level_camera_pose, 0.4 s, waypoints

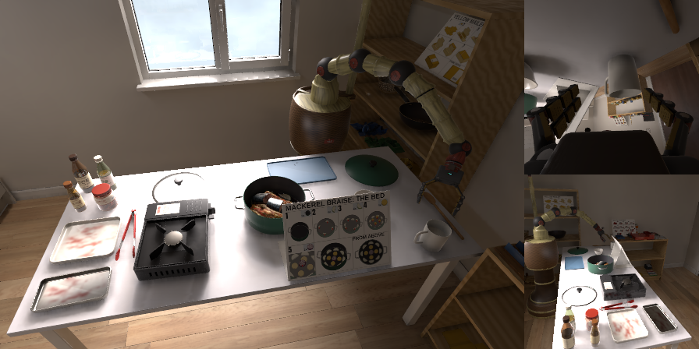R 722 895 868, -43 65 -63, 81 -4 -59, 121. Base. Camera 1022, 0 63 77, 100 1 0
R680724467457565437581496441121 B500500500

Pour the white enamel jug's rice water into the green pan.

R685726463468563429591500459121
